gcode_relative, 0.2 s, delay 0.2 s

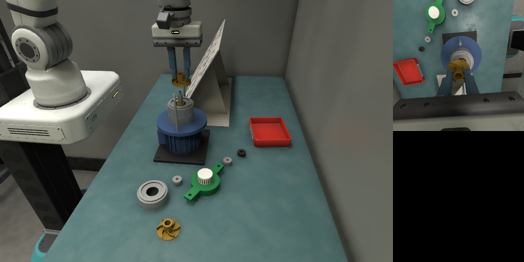R 442 -27 243, 0 0 -100, -100 -2 0, 22. Base. Camera 581 -628 491, -14 81 -57, 99 15 -3

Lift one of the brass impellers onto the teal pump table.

G91 G1 X30.8 Y-20.1 Z-29.4 A0.0 B0.0 C0.0 S0.2
